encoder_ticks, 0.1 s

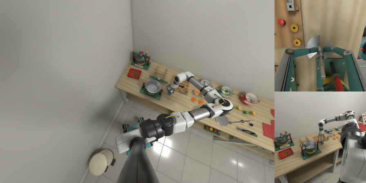R joints 59 98 -77 101 -90 71 76, 345 -539 887, 0 0 -100, -30 95 0, 17, tips 0 -14 199, 12 8 200, -14 7 200. Torso joints 390. Camera 47 -32 1892, 38 -12 -92, -32 -95 -1
2721,3164,1174,3202,1023,2856,2918,17,0,-14,199,12,8,200,-14,7,200,390

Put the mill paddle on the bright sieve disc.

2799,3181,1229,3228,1045,2988,2925,2,0,-2,195,-4,-3,193,-2,0,195,390
